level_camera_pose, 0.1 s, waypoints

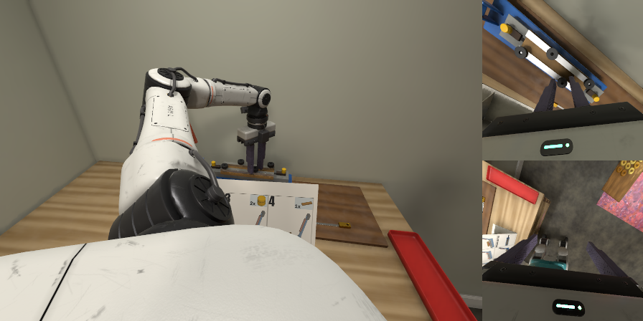R 372 104 -94, 0 100 0, 18 0 -98, 128. L 52 440 653, 0 100 0, 80 0 60, 34. Base. Head 80 32. Camera 564, 0 53 85, 100 0 0
R593526226500600500518500402128 L513610413500600500580500560034 B500500500 E500500

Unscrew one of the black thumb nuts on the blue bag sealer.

L513610413500600500600500494034 E498499
